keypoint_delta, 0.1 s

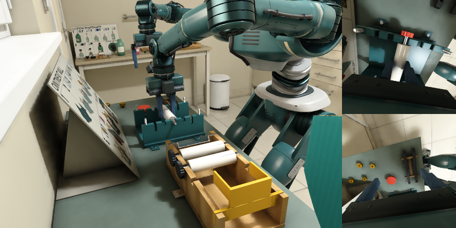R -97 207 1053, 1 100 -1, 95 -1 31, 110. L -32 315 767, 0 100 -1, 95 0 32, 29. Base. Camera 384, -2 38 92, 100 6 0

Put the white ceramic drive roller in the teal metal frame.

L500500500473500491527500509 B500500500
